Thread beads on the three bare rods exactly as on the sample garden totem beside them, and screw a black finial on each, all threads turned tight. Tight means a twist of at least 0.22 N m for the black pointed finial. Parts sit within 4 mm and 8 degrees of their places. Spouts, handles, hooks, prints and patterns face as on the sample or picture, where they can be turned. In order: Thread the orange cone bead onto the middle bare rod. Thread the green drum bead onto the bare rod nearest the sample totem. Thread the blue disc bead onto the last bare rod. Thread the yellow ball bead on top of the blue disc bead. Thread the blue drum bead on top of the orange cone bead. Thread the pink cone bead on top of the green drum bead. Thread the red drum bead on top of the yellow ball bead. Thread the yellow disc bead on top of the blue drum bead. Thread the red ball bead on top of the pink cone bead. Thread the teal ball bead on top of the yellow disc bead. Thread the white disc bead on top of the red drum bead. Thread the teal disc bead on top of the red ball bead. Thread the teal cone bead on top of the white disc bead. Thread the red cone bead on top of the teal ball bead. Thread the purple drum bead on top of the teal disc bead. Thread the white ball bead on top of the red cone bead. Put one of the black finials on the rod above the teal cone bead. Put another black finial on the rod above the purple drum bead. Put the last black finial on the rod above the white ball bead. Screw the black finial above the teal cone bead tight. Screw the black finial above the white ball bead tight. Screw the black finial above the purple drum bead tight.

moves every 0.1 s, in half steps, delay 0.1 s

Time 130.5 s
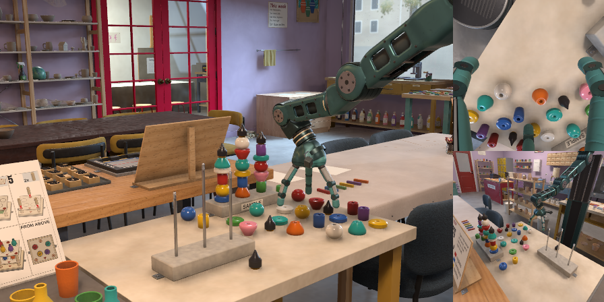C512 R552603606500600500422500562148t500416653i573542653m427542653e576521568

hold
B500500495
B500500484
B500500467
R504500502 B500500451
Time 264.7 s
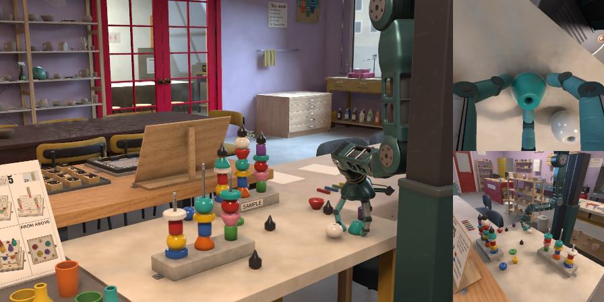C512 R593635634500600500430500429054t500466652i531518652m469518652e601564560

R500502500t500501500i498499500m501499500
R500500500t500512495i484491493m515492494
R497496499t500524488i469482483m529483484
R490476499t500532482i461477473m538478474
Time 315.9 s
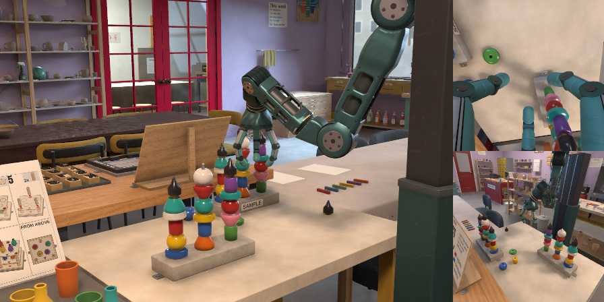C512 R519582629500600499494499400063t500460652i534520653m465520652e568558586

R567542570502518499500
R571542568502516499500
R573542567500514500500
R573542567500514500500
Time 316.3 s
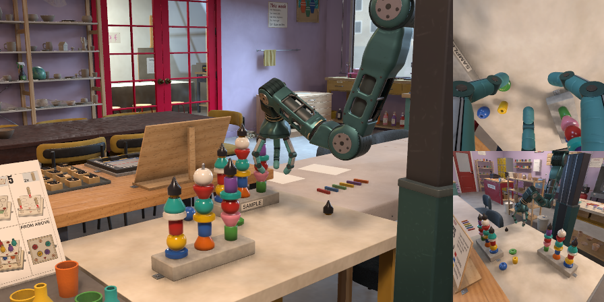C512 R534591644500600499482500402064t500460652i535520653m465520652e576561588

R573540564502514499500
R575542563502512499500
R577544562502510499500
R578542559502510499500
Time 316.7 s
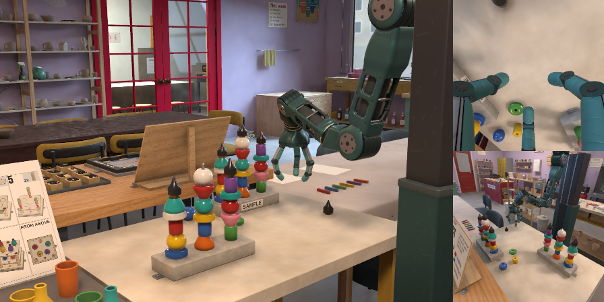C512 R550600658500600499472499404064t500460652i535520653m465520652e583561590

R577542558503510501500
R577546558503510501500
R577550558502512499500
R573552555502514499500
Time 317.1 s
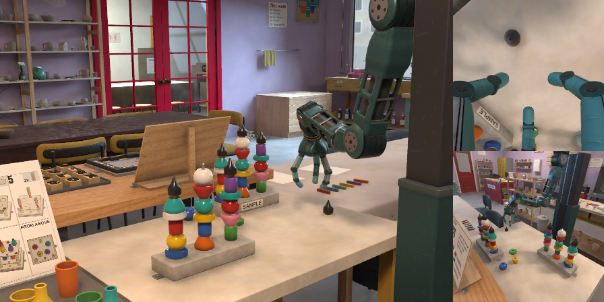C512 R567610671500600499465499406064t500460652i535520653m465520652e587561594

R564554548502516499500
R545550534502516499500
R527540519502514499500
R511524507502508499500
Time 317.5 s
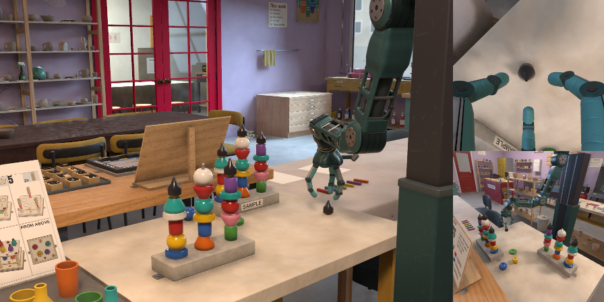C512 R579621680500600500455499411064t500460652i535520653m465520652e589560600

hold
hold
hold
R500524500t500502500i497499500m502499500
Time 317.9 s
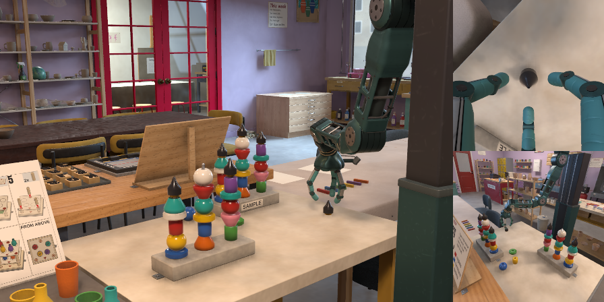C512 R580623680500600500452500412064t500460652i535520653m465520652e589559601

R500546500t500508500i493496500m507496500
R500548500500502500500t500511500i489494500m510494500
R500538500t500511500i489494500m510494500
R500526500500500500500t500511500i489494500m510494500
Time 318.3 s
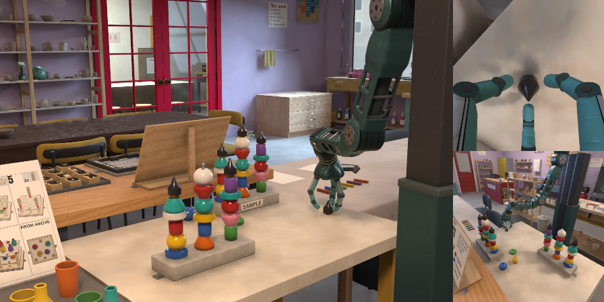C512 R580631680500600500452500412047t500468652i528516653m472516652e589559603

R500514500t500511500i489494500m510494500
Rt500511500i489494500m510494500
Rt500504499i494497497m505497498
R500498500t500511494i483490490m516491491
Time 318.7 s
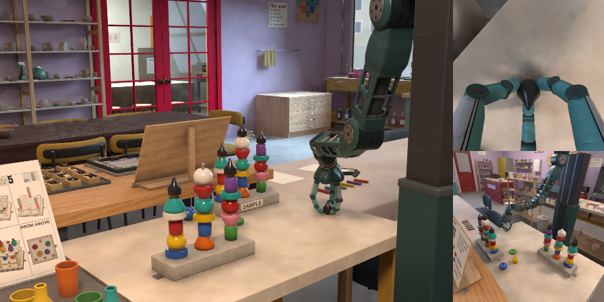C512 R580634680500600500452500412029t500477653i520511654m480512654e589558604

R499494498t500521488i472484480m527484481
R492474493500492500500t500526484i467481475m532482476
R479456484500484500500t500521489i473484482m526485483
R463438471500476500500
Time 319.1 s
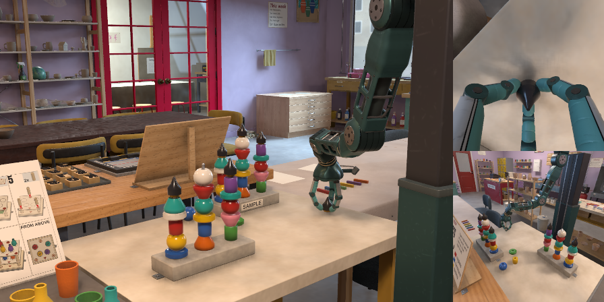C512 R579630679500600500455500411026t500478651i518511652m481511652e589559602

R449426460500470500500t500521488i471483480m527484481
R440426451500466500500t500524486i468481476m530482478
R435430447498466501500t500527484i465480473m533481475
R433434444498466501500t500528483i464479470m535480472
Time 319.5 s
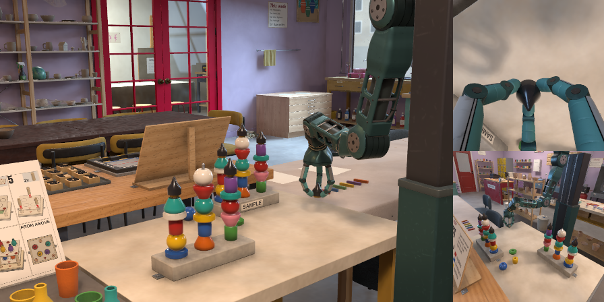C512 R568615670500600501476501403026t500478651i518511652m481511652e589562593

R431436443498464501500i464479471
R430440441498464501500
R430442441497464499500
R429442439499466498500
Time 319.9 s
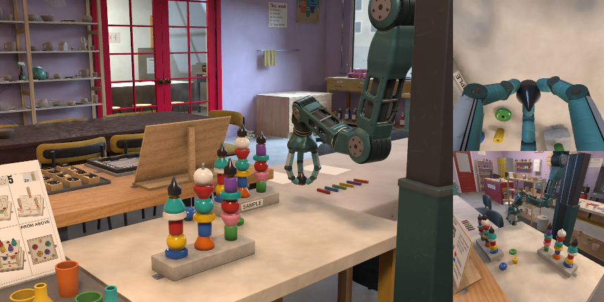C512 R553602658500600500502500400026t500479651i518511652m482511651e588563587

R429442439498466501500
R430446438498466501500
R429446437498466501500
R430448434498466501500
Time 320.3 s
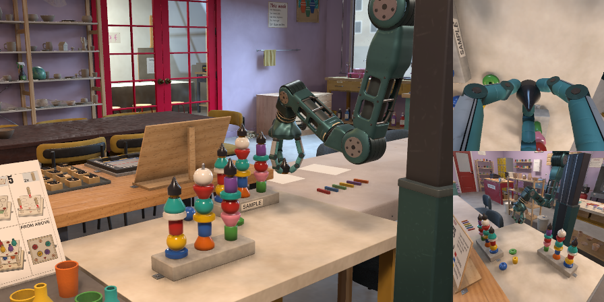C512 R538590644501600501528500404026t500479651i518511652m482511651e584563586

R429450432498466501500
R429452432498468501500
R430452430498468501500
R432454429498468501500
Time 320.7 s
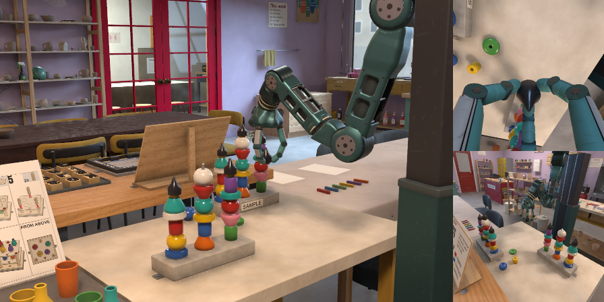C512 R523579629500600501550500414026t500479651i518511652m482511651e577561585

R432456426498468501500
R434458425500468500500
R433460423500468500500
R433464423498468501500t500523488i469482478m529483479
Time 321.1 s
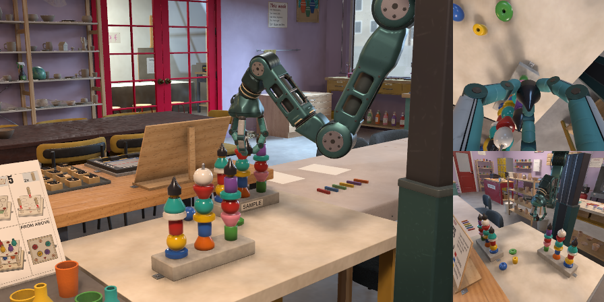C512 R509569613500600501570501428026t500479651i518511652m482511651e567558584

R434466420497470499500t500522488i470482478m529484480
R436468419497470499500t500519490i473484482m525485483
R435472418498468501500i473484482
R433480419498466501500
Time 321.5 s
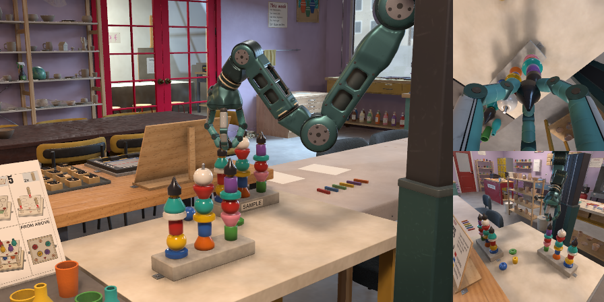C512 R495562596501600500584499446026t500478651i518511652m481511652e555553580

R438490423500468500500t500521489i472483480m527484481
R455510441500474500500i472483480m527484482
R472524463499482503500t500524487i469481476m530482478
R488518484t500527485i466479473m533481475
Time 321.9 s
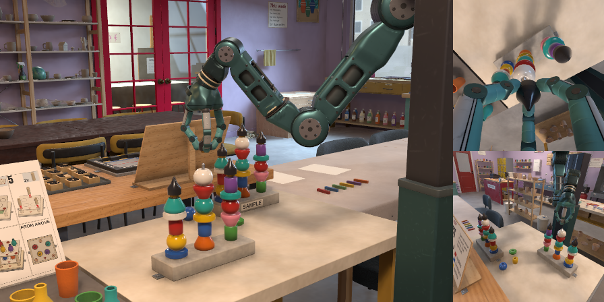C512 R483562581501600501594499466026t500478651i518511652m481511651e548549573

R498506497t500526486i466480474
R501500502t500520490i473483481m526485483
Ri474484483m525485484
Ri474484482
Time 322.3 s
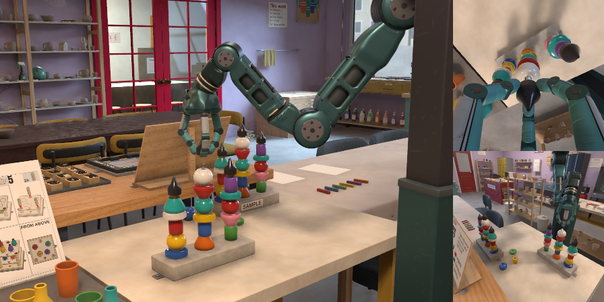C512 R482564580500600500595500468026t500478651i518511652m481511651e548549573

R501506502i474484482
R499514503
R501520502
R501520502
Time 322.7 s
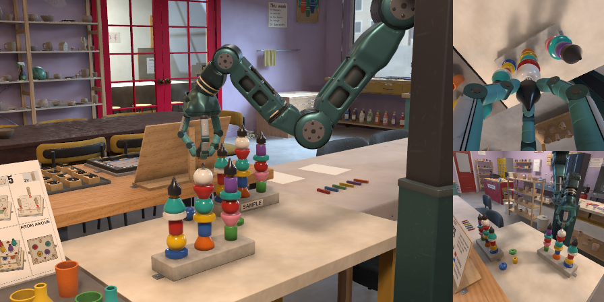C512 R482566580500600500595500468026t500478651i518511652m481511651e549550573

R500518500i474483482
R500518500
R502516499
R500518500499504498500t500523489i470481479m528483481
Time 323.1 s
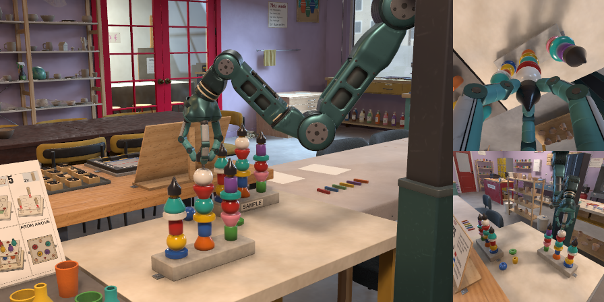C512 R482568580499600500595501467026t500478651i518511652m482511651e551551573

R500518500499534498500t500526486i467480475m531482477
R500518500501568497500t500528484i464478471m534480474
R499518498501586497500i465478471
R499516498501590497500i465478471
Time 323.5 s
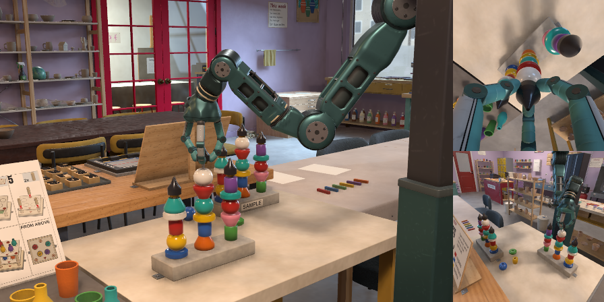C512 R482569580499600500579501439026t500478651i518511651m482510650e550550571

R499518498499590498500i465478472
R497516499501584497500i465478472
R497516499501552497500
R498516501501520497500
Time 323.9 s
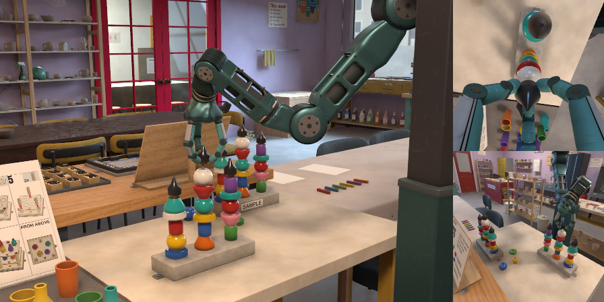C512 R482569580499600500530500405026t500478651i518511651m482510650e544546568

R498516501
hold
hold
R498510501
R498504501
